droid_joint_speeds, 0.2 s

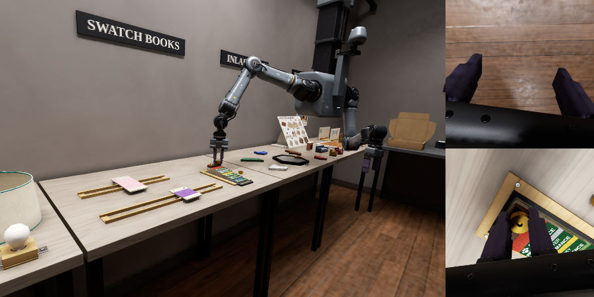R joints 46 122 -118 87 -23 24 99, -58 -747 59, -1 0 -100, 57 82 0, 25. L joints 14 -6 -44 100 12 -115 33, 389 -44 60, 0 0 -100, 0 100 0, 94. Torso joints 404. Base. Camera 983 -1433 382, -81 55 -20, 55 83 6

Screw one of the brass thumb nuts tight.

[0.52, 0.15, -0.02, -0.02, -0.54, -0.17, 1.74, 0.86, 0.00, 0.00, 0.00, 0.00, 0.00, 0.00, 0.00, 0.00, 0.000, 0.000, 0.000, 0.00]
